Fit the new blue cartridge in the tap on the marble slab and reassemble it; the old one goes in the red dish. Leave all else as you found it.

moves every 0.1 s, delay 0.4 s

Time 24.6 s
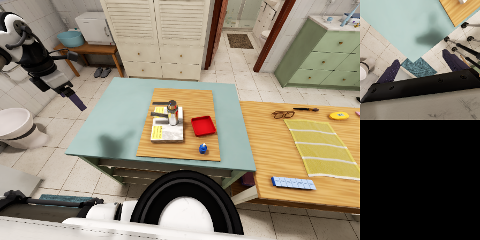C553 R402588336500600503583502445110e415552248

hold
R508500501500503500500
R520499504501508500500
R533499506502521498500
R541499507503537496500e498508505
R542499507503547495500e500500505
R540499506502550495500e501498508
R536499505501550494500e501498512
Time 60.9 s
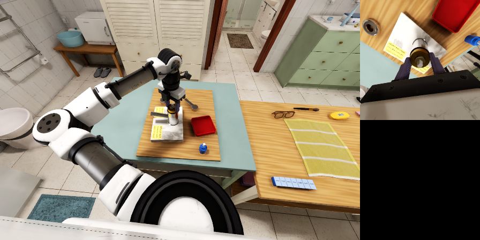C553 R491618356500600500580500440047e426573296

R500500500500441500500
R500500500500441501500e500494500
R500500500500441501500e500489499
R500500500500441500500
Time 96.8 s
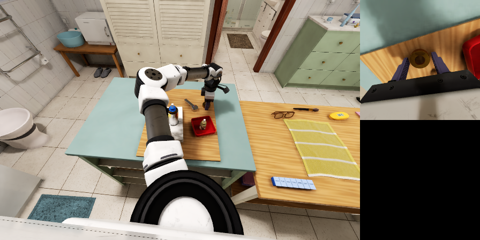C553 R540651393500600500489500401048e477567334

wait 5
R499489499
R495477496500499500500
R486465490500497500500
R477461483500495500500e472471485
R470460478500494500500e467467480
R467462475499493500500e465469476
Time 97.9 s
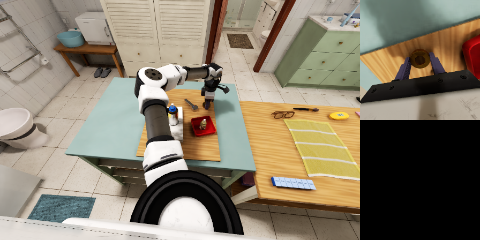C553 R540648393500600500489500401047e476565333

R465464474499492500500e465471473
R464465474499491500500e465475471
R464466473499490500500e462487470
R463468472499490500500e462493469
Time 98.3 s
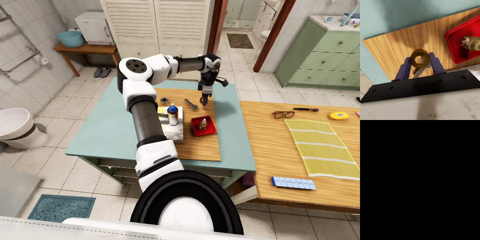C553 R531633386500600501496501400047e463553325

R462470472500490500500e462500468
R461470472500489500500e465496465
R460473471499488500500
R461476472499489500500e471495462
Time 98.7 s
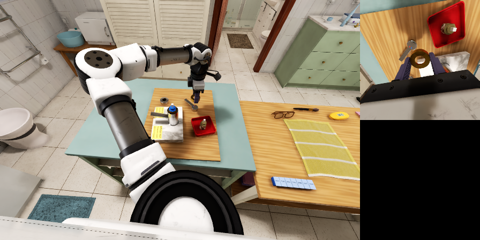C553 R516619375500600501509500400047e448546313

R467485476499491501500e474506469
R474495481500492500500e480509476
R485504489e488507486
R493508495500498500500
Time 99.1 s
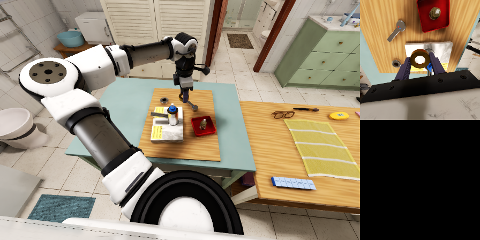C553 R500607363500600501524500403047e434544298

R499508499
R500506500
hold
hold
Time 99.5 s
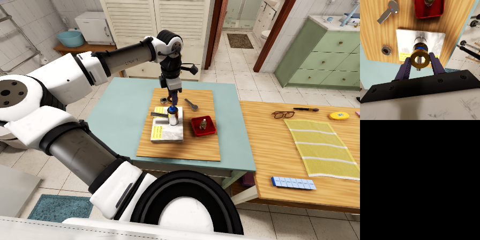C553 R491606357500600501533501406047e429547291

hold
R500508501
R500515501
R500519500
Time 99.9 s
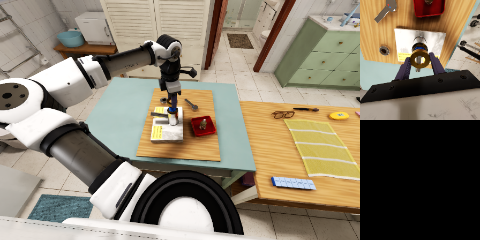C553 R491608356500600501533501406047e428547291

R500518500
R500515500
R500510500
R500506500
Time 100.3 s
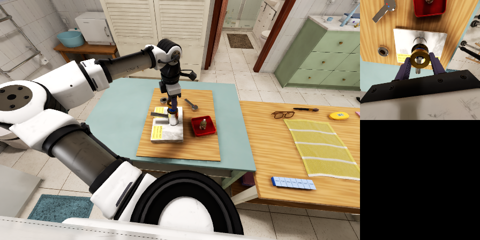C553 R491613357500600500533500406047e428550292

R500504500
hold
hold
hold
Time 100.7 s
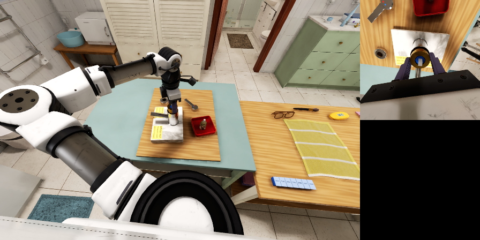C553 R491617357500600501533500406047e427552292

R500501499
R500502500500504500500
R500502500500523500500e500503501
R500501500500544500500
R500501500500556500500e498512502
R500501500500558500500
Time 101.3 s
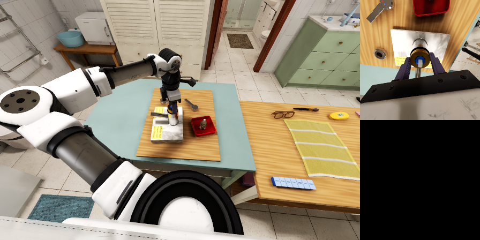C553 R491618357500600501533501406047e427553292

R500501500500559500500e498513502
R500501500500559500500
R500500500500559500500e499511502
R500500500500559500500
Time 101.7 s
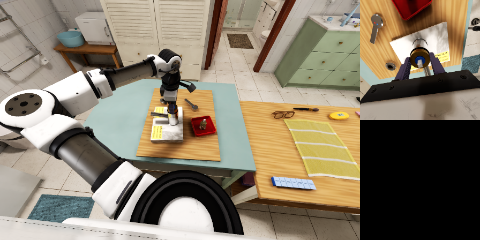C553 R491618357500600501473501404047e426557293

R500500500500559500500e500508502
R500500500500559500500
R500500500500559499500e500507501
R500500500499559500500
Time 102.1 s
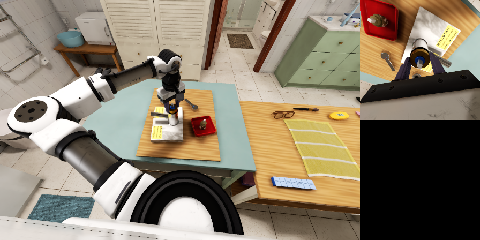C553 R491618356500600500411500455047e426562294

R500500500500559500500
R500500500500559499500e500510502
R500500500500558499500
R500500500499558499500e500505501
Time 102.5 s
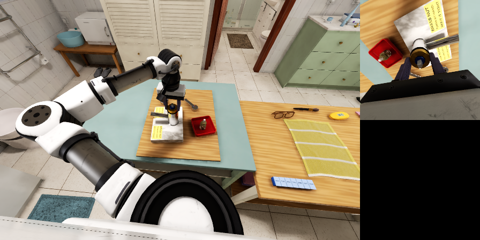C553 R491618356500600500406500535047e426565294

R500499500499559499500
R500499500499559499500e500507501
R500499500499559499500
R500499500499559499500e501505502
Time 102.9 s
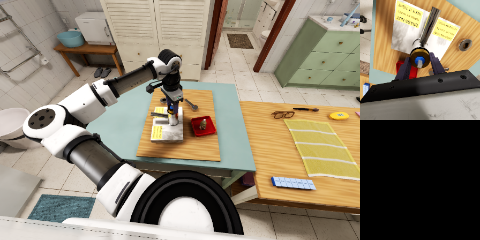C553 R491619356500600500462500593047e426569295

R500499500500559500500
R500499500500559500500e501501501
R500499500500559500500
R500499500500555500510e500504501
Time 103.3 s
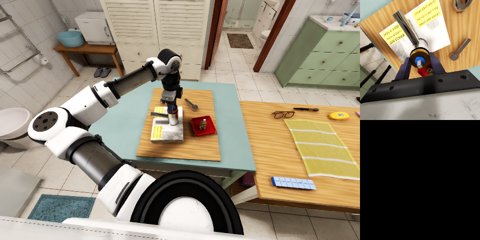C553 R491618356500600500543500590047e426572295

R500499500500538500509
R500499500500518500500
R500499500500505500500
hold
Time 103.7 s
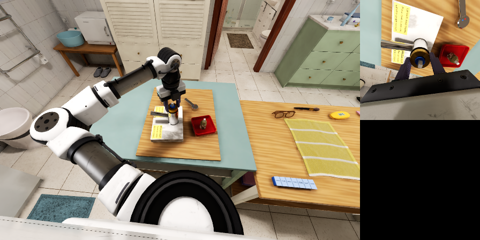C553 R491617356500600500595500530047e426573296

R500499499500500500500
hold
hold
hold
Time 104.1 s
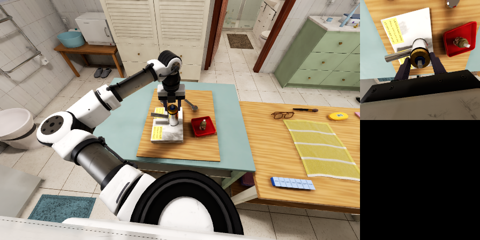C553 R491620357500600500600500505056e426575296

R500501500500477500500
R500500500500454500500e500498500
R500500500500442500500
R500500500500442501500
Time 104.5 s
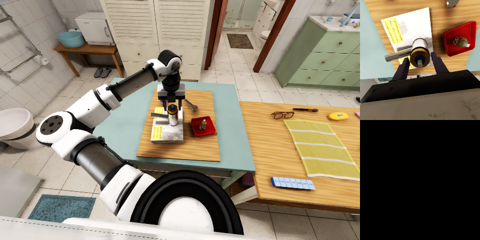C553 R491619356500600500600500505056e426575296

R500501500500441501500e500493499
R500500500500441500500
R500499500500441500500e499491498
R500498500500441500500
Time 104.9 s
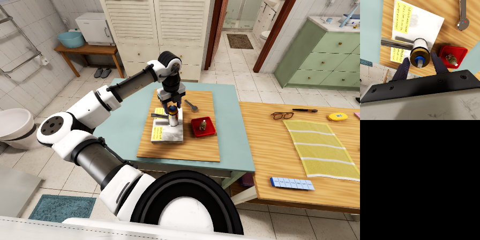C553 R491621356500600500572500569056e426576296

R500500500500441500500
R500502500500442500500e500494499
R500501500500442500500
R500500500500441500500
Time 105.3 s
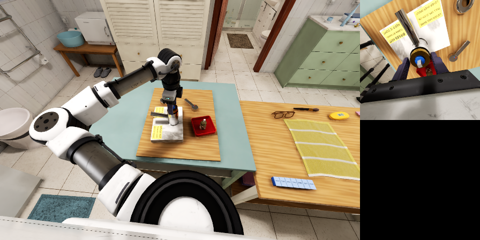C553 R491619357500600500498500600056e426571295

R500499500500441500500e500493499
R500500500499441500500
R500500500499441500500e500492499
R500500500500441500500
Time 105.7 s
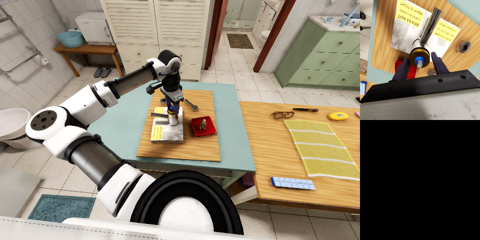C553 R491619356500600500425500566056e425570295

R500500500500442501500e500489498
R500500500500442500500
R500500500500441500500
R500500500500441500500e501490499
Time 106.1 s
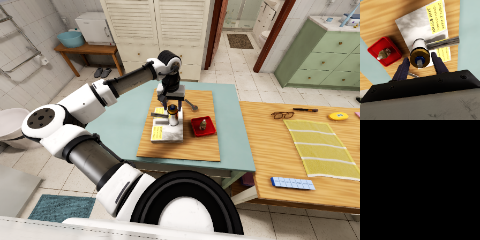C553 R491619357500600500401500489056e425567294

R500500500500441501500
R500500500500441500500e502488499
R500500500500441500500
R500500500500445500460
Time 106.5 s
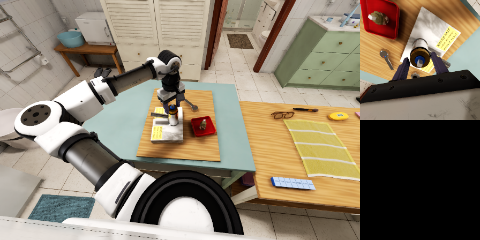C553 R491619356500600500440500420056e426563294

R500500500500463500460e501492499
R500500500500482500460
hold
R500500500500499500460
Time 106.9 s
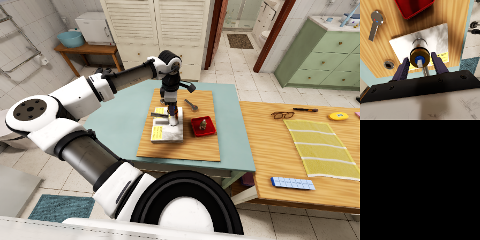C553 R491619357500600500517500402056e426559293

R500500500500500500490
R500500500500500500490
R500500500500500500490
hold
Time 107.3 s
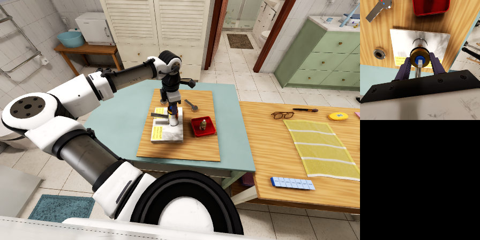C553 R491620356500600500533500406047e426558293

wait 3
R500500500500523500500
R500500500500546500500e499509501
R500500500500558500500
R500500500500558499500e499510501
R500500500500559499500
R500500500500559499500e499509501
R500500500500559500500
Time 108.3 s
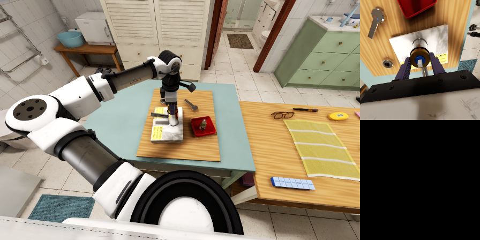C553 R491619356500600500483500401047e426560293

R500500500500559500500
R500500500500559499500e499508500
R500500499500559499500
R500500499500559499500
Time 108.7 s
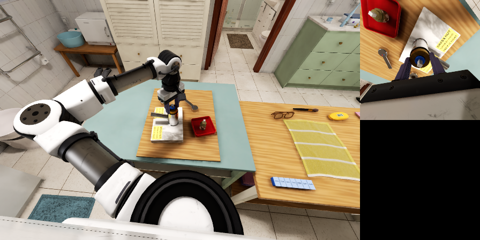C553 R491620357500600500416500446047e426564294

R500500499500559499500e500508501
R500500499500559499500
R500500500499558499500e500505501
R500500500499558499500
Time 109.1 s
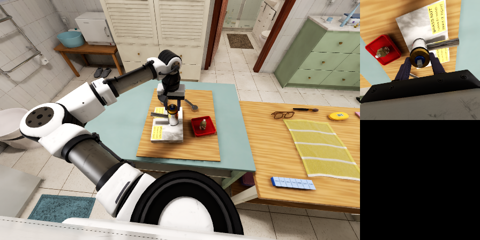C553 R491619356500600500403500526047e425568294

R500500500499559499500e500506501
R500500500499559499500
R499500500499559499500e500504500
R499500500499559500500
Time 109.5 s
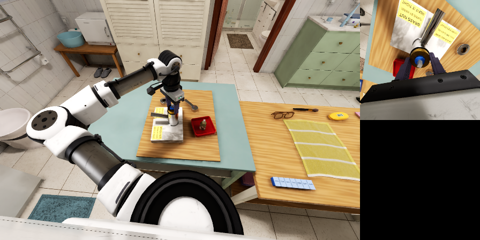C553 R491620357500600500453500588047e426570295

R499500500499559500500e501505502
R500500500499559500500
R500500500500559500500
R500500500500559500500e500503502
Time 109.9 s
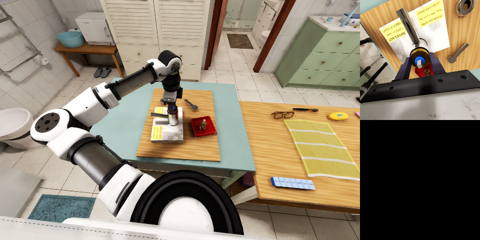C553 R491619356500600500534500594047e426572295

R499500500500555500510
R500500500500537500509
R500499500500518500500
R500500500
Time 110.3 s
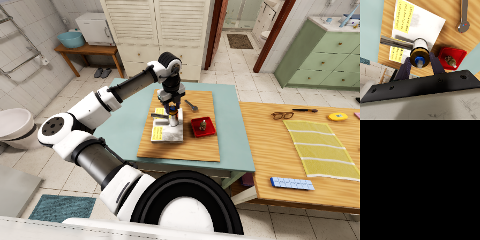C553 R491621356500600500592500539047e426577296

hold
hold
R500500500
hold
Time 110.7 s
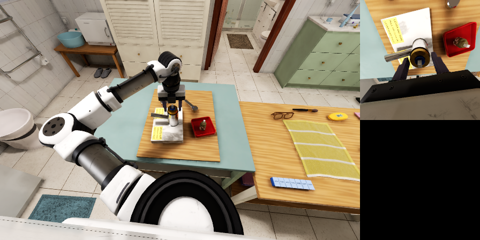C553 R491620356500600500600500505056e426577296

hold
R500500500500477500500e500495500
R500500500500454501500
R500500500500443501500
R500500500500442500500
R500500500500441500500
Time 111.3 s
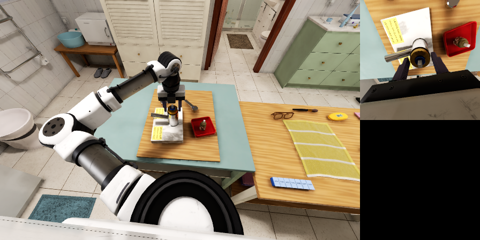C553 R491621356500600500599500515056e426577296

R500500500500441500500
R500500500500441500500
R500500500500441500500
R500500500500441500500
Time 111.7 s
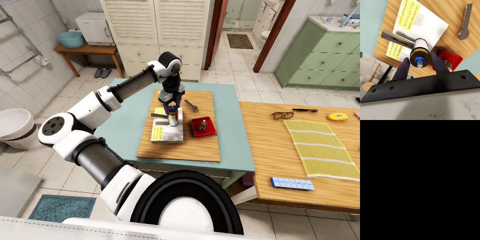C553 R491621356500600500556500583056e426577296

R500500500500442500500
R500500500500442500500
R500500500499441500500
R500500500499441500500
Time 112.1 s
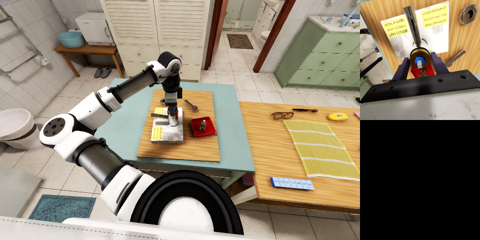C553 R491621356500600500477500597056e426578296

R500500500500441501500
R500500500500441501500
R500500500500441500500
R500500500500441500500
